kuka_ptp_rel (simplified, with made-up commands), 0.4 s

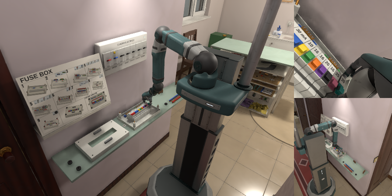R joints 104 73 111 -41 -17, -55 -440 68, -16 3 -99, 0 -100 -3, 25, tips 14 19 124, 15 73 125, 6 44 63. Torso joints 888. Base. Camera 868 347 936, -63 -54 -56, -66 75 3

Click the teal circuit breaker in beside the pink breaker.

PTP_REL {A1 0.10, A2 0.83, A3 -0.88, A4 0.16, A5 0.13}
GRIP(9.3)
